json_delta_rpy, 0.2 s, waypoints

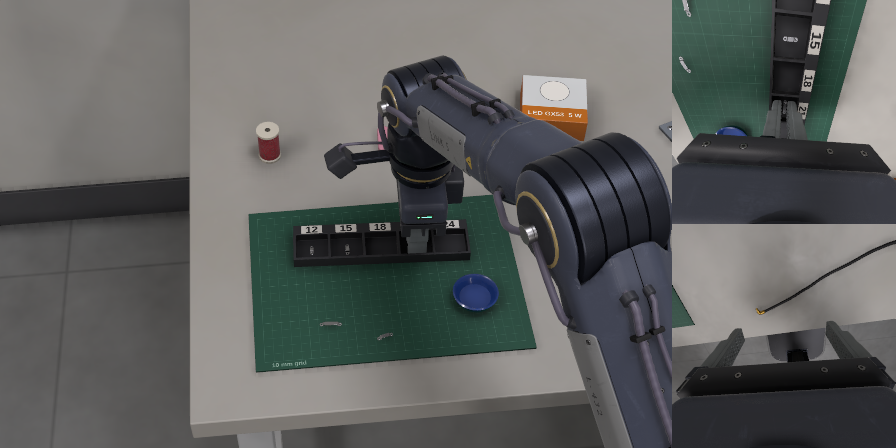R 441 61 133, 0 0 -100, 0 -100 0, 110. L 551 398 17, 0 0 -100, 100 0 0, 7. Camera -237 492 987, 64 0 -77, -3 -100 -2

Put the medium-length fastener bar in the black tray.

{"right": {"position": {"x": 0.1, "y": 0.2, "z": -0.3}, "rotation": {"roll": 0.1, "pitch": -0.1, "yaw": 0.0}}, "left": {"position": {"x": -4.9, "y": 2.2, "z": 16.4}, "rotation": {"roll": 0.1, "pitch": -0.1, "yaw": 0.0}, "grip": 0.08}}
